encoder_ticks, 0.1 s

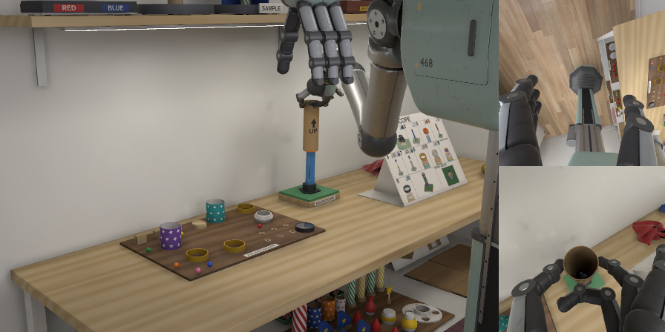R joints -12 22 110 100 -34 -74 119, -77 -872 332, -13 -74 -66, -99 15 2, 47, tips 0 -34 144, 23 104 128, 0 30 147, -23 -22 98. L joints 145 20 -120 104 -71 47 -102, 475 100 552, 0 0 -100, 0 -100 0, 126, tips 0 76 145, 23 -74 147, 0 -74 147, -23 -74 147. Torso joints 880. Base. Camera 894 872 634, -38 -89 -25, -92 39 0
1910,2304,3301,3190,1658,1209,3399,47,0,-34,144,23,104,128,0,30,147,-23,-22,98,3693,2280,688,3233,1242,2583,890,126,0,76,145,23,-74,147,0,-74,147,-23,-74,147,880,0,0,2048

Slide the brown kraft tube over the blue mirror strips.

1905,2297,3295,3188,1667,1219,3399,32,0,-28,143,23,104,128,0,22,146,-23,-22,98,3694,2280,688,3233,1242,2584,890,126,0,76,145,23,-74,147,0,-74,147,-23,-74,147,880,0,0,2048
